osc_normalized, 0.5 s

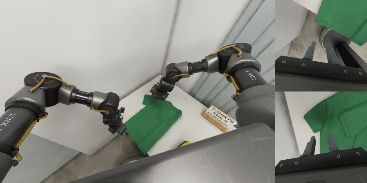R 514 -253 138, 25 11 -96, -74 -62 -26, 34. L 359 40 103, 1 0 -100, -77 -64 0, 34. Base. Head -15 52. Camera 123 -21 778, 59 -16 -79, -26 -97 0

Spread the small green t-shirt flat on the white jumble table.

[0.136, 0.022, -0.044, -0.068, 0.073, -0.098, 0.37, 0.095, -0.094, -0.017, 0.002, 0.000, -0.098, 0.38, 0.000, 0.000, -0.001, 0.000, 0.000]
